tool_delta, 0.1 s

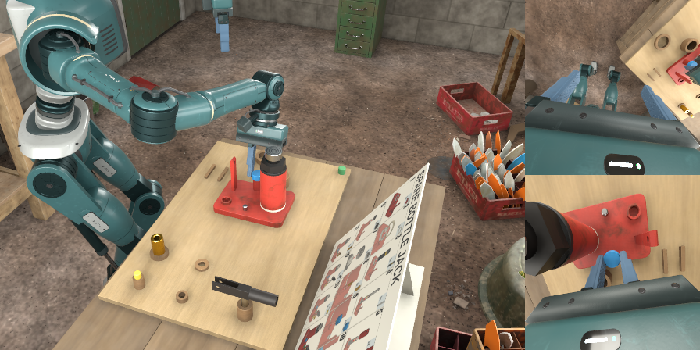R -10 754 987, -10 95 -30, -95 0 32, 26. L -103 542 1285, 0 100 0, 17 0 -99, 110. Base. Camera 828, 0 61 79, 100 0 0

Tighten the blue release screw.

R500498500493500521474 L500500500 B500500500
